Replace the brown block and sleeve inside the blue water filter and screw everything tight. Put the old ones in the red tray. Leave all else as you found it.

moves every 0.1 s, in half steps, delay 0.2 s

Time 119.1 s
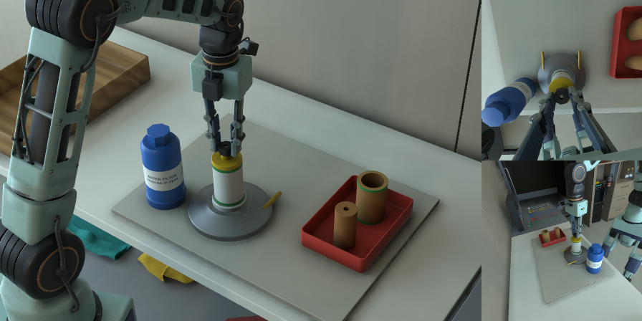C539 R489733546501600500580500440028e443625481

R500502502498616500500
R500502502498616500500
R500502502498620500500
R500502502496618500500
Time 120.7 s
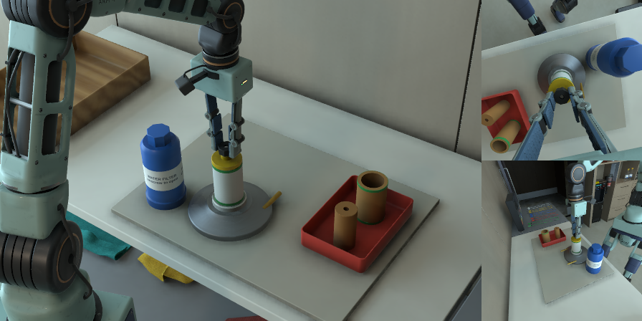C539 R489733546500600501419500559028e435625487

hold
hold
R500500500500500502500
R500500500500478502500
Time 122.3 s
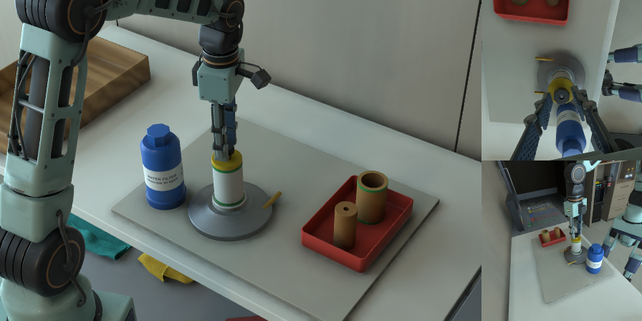C539 R489733546500600500495500400042e442625483

R500500500500382500500
R500500500500384500500
R500500500502382502500
R500500500502382502500
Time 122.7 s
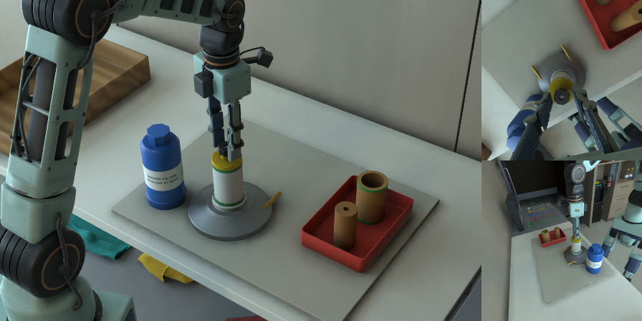C539 R489733546500600500574500433042e444625481

R500500500500380500500
R500500500500382500500
R500500500502384502500
R500500500502382502500
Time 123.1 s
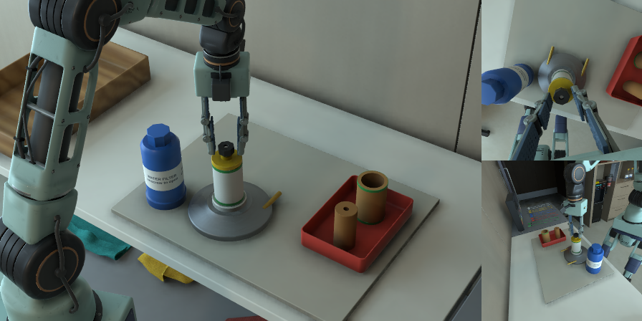C539 R489733546500600500599500517042e446625479

R500500500502384500500e520504487
R500500500502384500500
R500500498500384500500
R500500500500382500500
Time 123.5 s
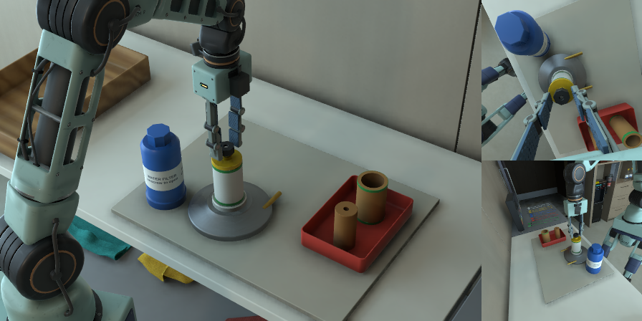C539 R489733546500600500557500582042e449626477

R500500502502382502500
R500500500502380502500
R500500500502380500500
R500500500500404500500
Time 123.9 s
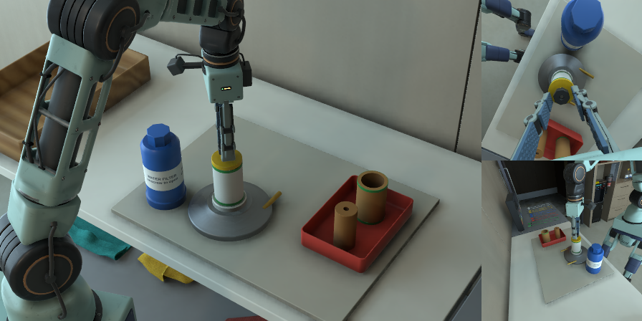C539 R489733546500600500462500593042e453626474

R500500500500452500500
hold
R500500500500500500500
hold
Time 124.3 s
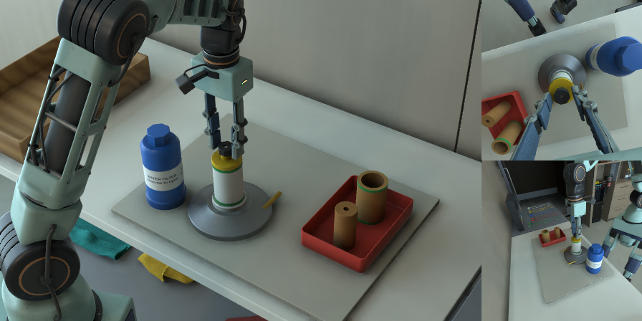C539 R489733546500600500419500559042e455627473

R500500500500500500460
R500500500500500500460
R500500500500500500460
R500500500500500500464
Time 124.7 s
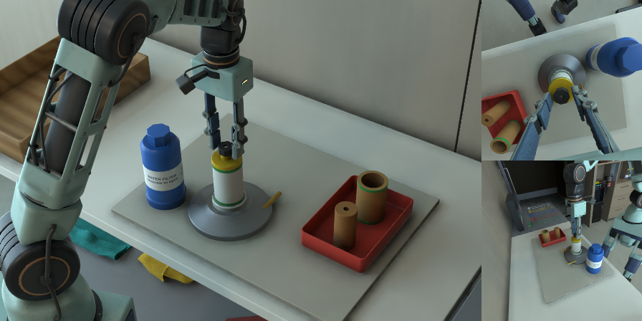C539 R489733546500600500419500559040e455627473

hold
hold
R500500500500522500500
R500500500500566500500
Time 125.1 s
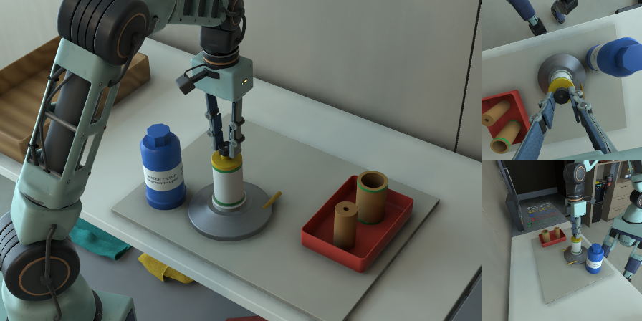C539 R489733546500600500419500559029e455627473

R500500500500600500500
R500500500498610500500
R500500500498614500500
R498500500498614500500
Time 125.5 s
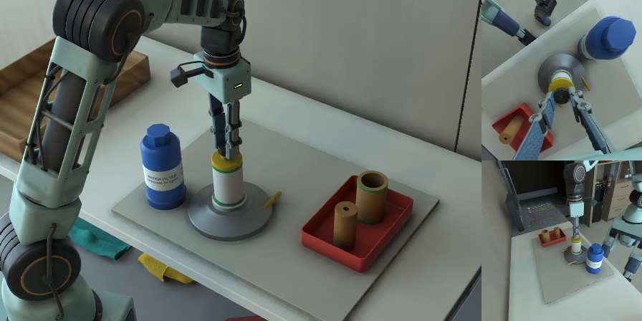C539 R489733546500600500461500592028e452626475

R498500500498610500500
R498500500496610500500
R500502502496612500500
R500502502496610500500
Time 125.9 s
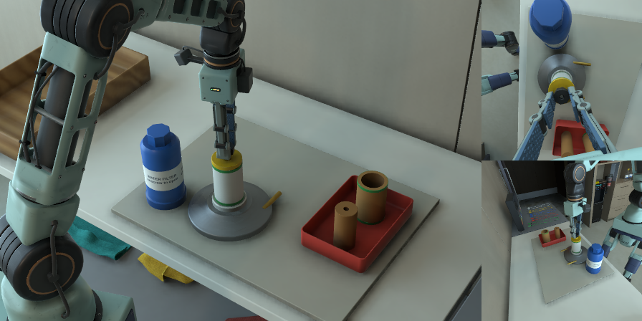C539 R489733546500600501545499589028e448625477

R500502502496612500500
R500502502496614500500
R500502502498614500500
R500502502498612500500
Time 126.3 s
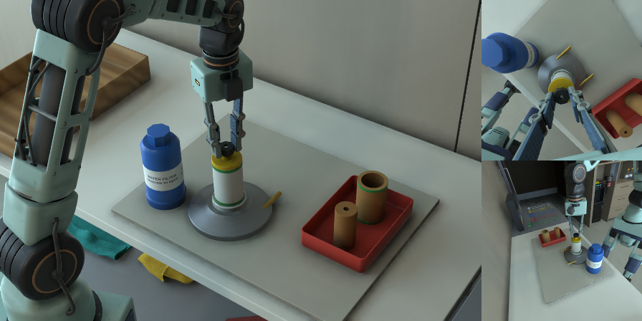C539 R489733546501600501597499525029e446625479

R500502502498612500500
R500502502498612500500
R500502502498612500500
R500502502498612500500
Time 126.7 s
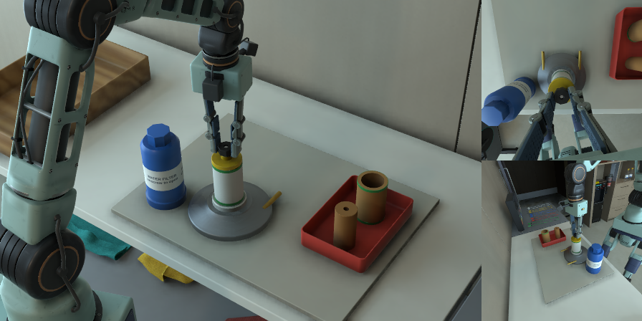C539 R489733546501600500588500452028e444625481

R502502502498610500500e498502506
R502502502498610500500
R502502502498614500500
R502502502496614500500
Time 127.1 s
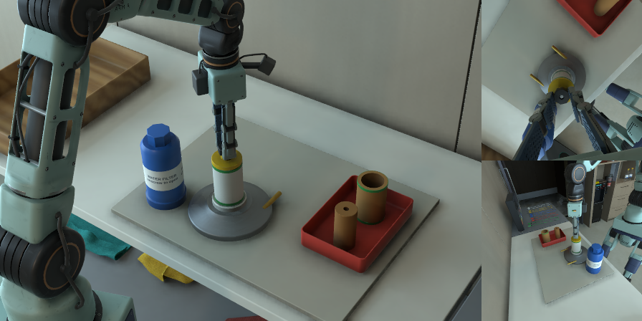C539 R489733546500600501522501402028e442625482

R502502500496612500500
R500502500496612500500
R500502500496614500500
R500502500496614500500
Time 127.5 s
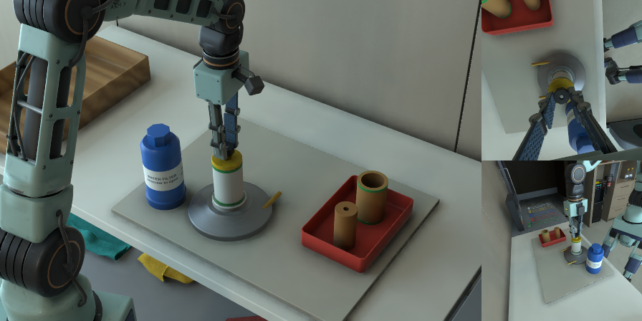C539 R489733546500600501432501426028e439625484

R500502500496612500500
R500502500496610500500
R500502500498602500500
R500502500498588500500
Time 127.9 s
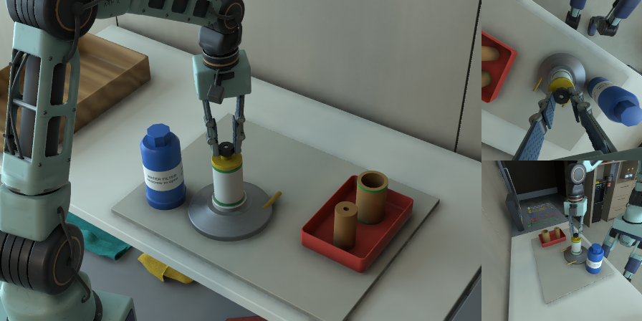C539 R489733546500600501400500504029e436625486

R500504500498570500500e487504519
R500504500498552502500e463512537
R500504500498536500500e454516544
R500502500
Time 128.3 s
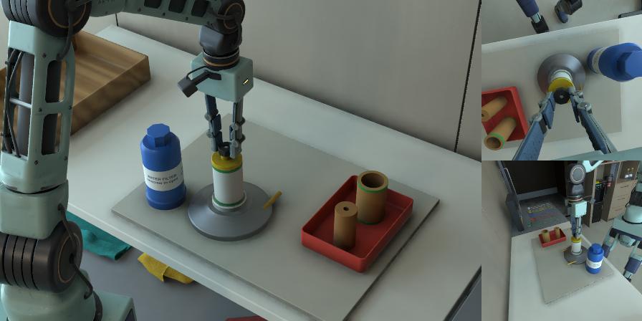C539 R489733546500600501421500561029e431627491

hold
hold
hold
R500502500498502500537
